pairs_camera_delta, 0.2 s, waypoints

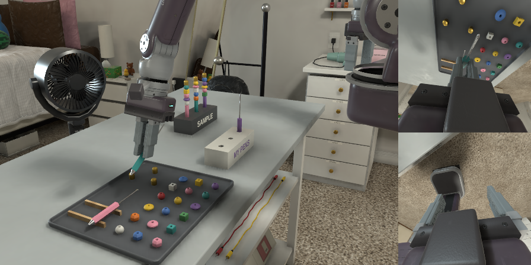R 462 -199 1104, 2 94 35, 72 -25 65, 94. L -119 39 816, -17 97 17, 90 22 -38, 12. Base. Camera 1206, -1 -94 -35

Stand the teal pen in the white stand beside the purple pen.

R: position x=+0 y=+0 z=+0 | L: position x=+29 y=-20 z=+23 rotation rx=+8.5 ry=+1.4 rz=-4.9 grip=-12 | base forward=+0 left=+0 turn_left=+0.0
